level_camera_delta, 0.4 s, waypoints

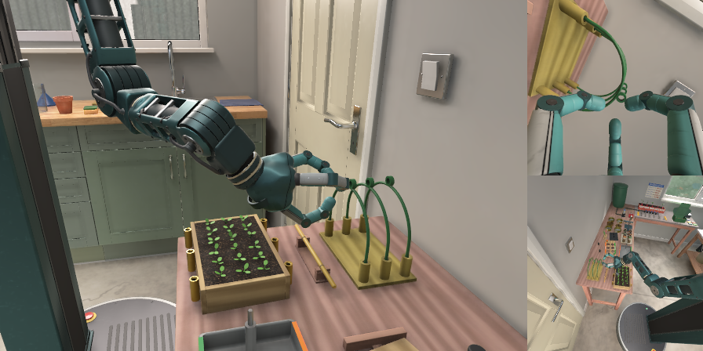R 127 227 539, 95 19 23, 19 -98 5, 32, tips 0 -24 136, 21 12 136, -21 12 136. Camera 374, 0 35 94, 100 0 0

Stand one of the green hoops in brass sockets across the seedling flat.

R528503514500500500501t500500500i501500500m499500500
